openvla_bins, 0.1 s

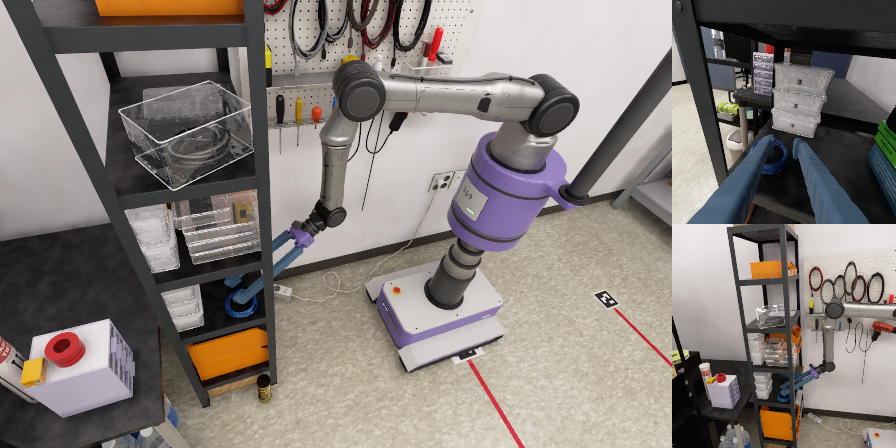R -335 218 1236, -77 64 -2, -54 -64 54, 47. Camera 1119, 10 -69 -72

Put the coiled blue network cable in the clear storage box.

125 131 129 128 128 128 63
